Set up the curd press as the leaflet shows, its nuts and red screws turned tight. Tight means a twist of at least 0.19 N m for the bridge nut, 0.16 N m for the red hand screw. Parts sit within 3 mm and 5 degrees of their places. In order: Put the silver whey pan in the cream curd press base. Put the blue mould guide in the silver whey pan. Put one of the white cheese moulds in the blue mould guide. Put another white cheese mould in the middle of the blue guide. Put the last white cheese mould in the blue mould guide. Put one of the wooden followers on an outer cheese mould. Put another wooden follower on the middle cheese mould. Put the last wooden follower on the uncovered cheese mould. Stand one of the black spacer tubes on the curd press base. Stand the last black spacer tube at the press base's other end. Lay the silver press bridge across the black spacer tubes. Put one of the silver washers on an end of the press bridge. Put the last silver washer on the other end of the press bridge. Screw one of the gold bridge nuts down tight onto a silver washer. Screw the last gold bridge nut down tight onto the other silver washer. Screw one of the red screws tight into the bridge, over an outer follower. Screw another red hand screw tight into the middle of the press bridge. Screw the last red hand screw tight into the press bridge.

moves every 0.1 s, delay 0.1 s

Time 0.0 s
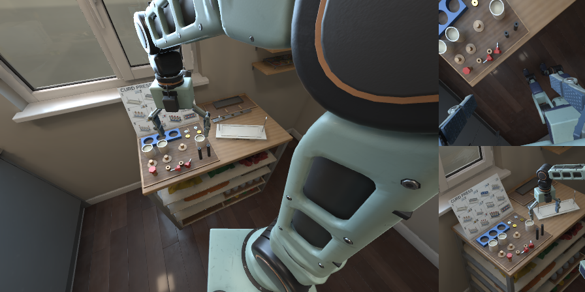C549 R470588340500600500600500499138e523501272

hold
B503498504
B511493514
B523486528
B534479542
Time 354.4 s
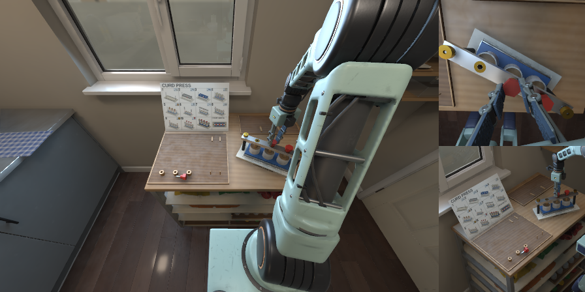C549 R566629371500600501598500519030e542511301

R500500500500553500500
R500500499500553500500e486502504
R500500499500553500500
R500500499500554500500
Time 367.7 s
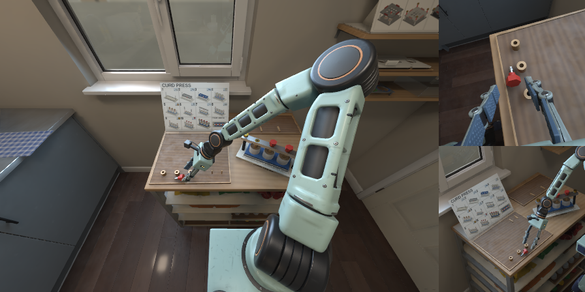C549 R461652341443582499499500600056e560532322

R500501500
R499502501
R496509501
R491517501
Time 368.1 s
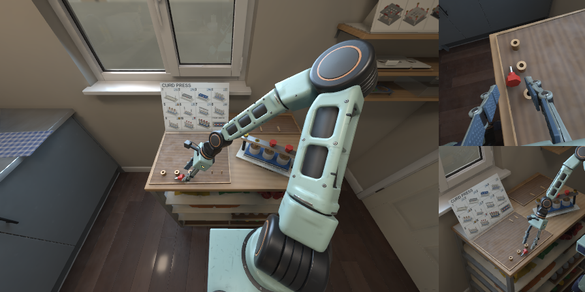C549 R461653341443582499498500600056e558533324

R488520501
R489516500
R494509499
R498503500
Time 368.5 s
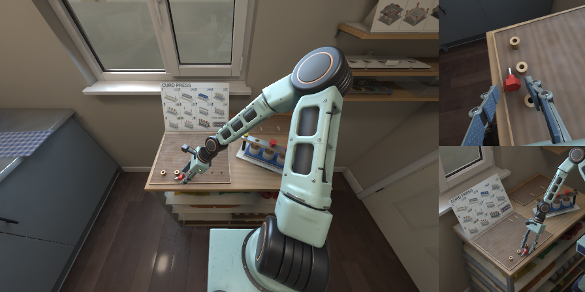C549 R457660341443582499498500600056e553536328

hold
R501500501500500500471
hold
R500500500
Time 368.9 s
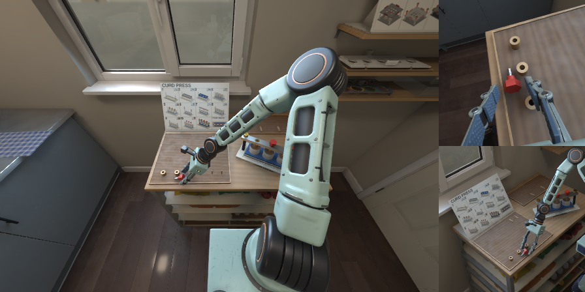C549 R456661341443582499498500600054e552537329

hold
hold
hold
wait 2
R505490502502499498500
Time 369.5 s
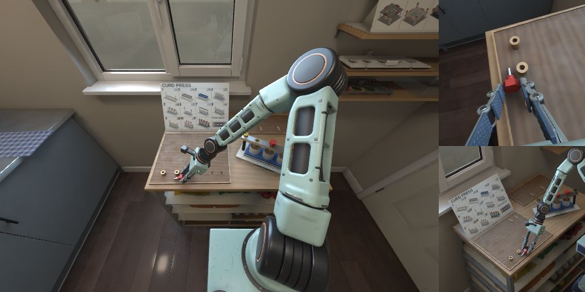C549 R456661341443582499498500600035e552537329

R512480505504498495500
R525473509506496491500
R535472514508494488500
R540471517509493486500
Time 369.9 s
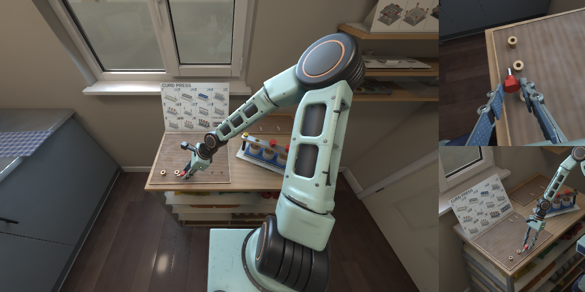C549 R462654343449586502495494600035e552528321

R541471518510493486500
R541472517509493485500
R542472517509492483500
R543472519509491481500
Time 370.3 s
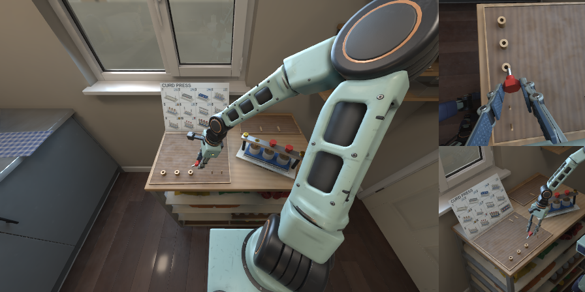C549 R480641351467594511483483597035e553515304

R543473519508490480500
R544473519508490479500
R545473519508491479500
R545475519508491479500
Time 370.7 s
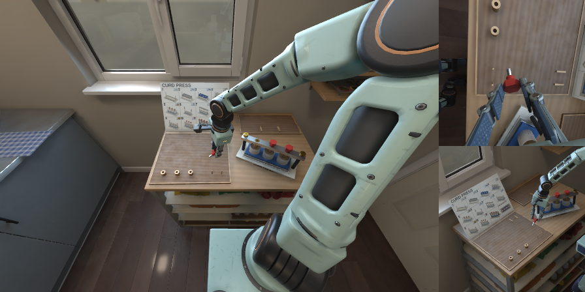C549 R501627359496598521461479590035e546506288

R546477520509490478500
R547480520508490478500
R547484520507491479500
R549489521506492481500e501500501
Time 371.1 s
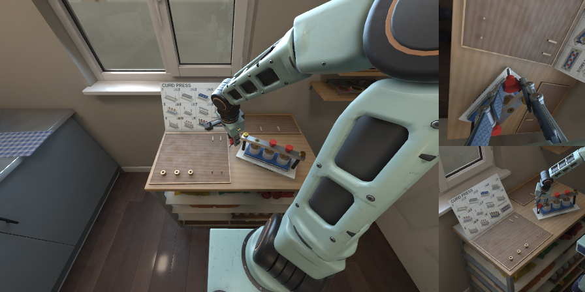C549 R518619366519593532445483582035e542503282

R549493521504493483500
R548497520503494483500
R543502518503494484500
R527508512503496489500
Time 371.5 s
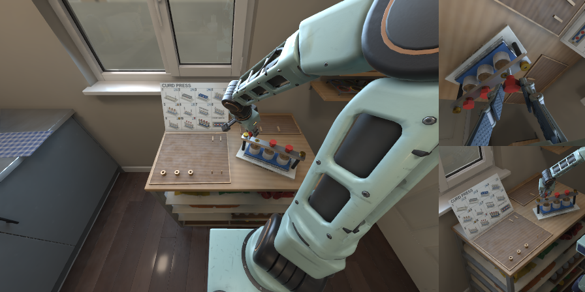C549 R539616375538583540434494575035e543504284

R513512505
R503509502500499498500
hold
R500500500500500500500
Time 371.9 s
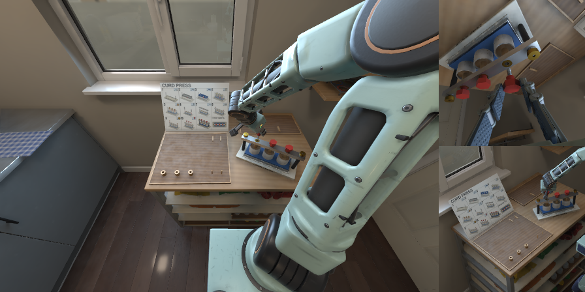C549 R547619378545578544431500572035e545506289

hold
R500501500
R500503500
R500504500
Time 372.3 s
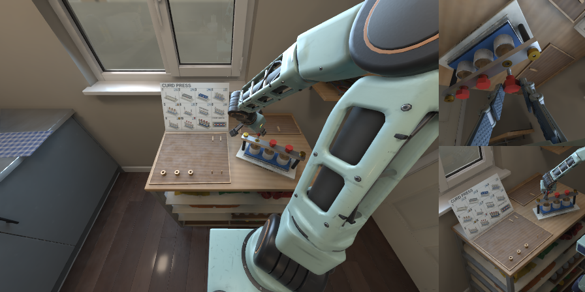C549 R547620378545578544431500572035e545506290

R500505499
R500506499
R500506500
R500506500
